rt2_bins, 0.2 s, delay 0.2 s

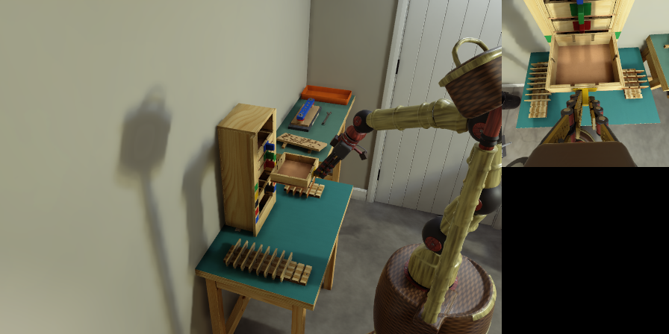R 514 -23 316, 47 15 -87, 29 -96 -1, 13. Base. Camera -131 1192 1268, 53 -64 -56, -78 -62 -3

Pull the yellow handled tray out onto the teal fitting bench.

0 128 127 92 128 128 128 255 128 128 128
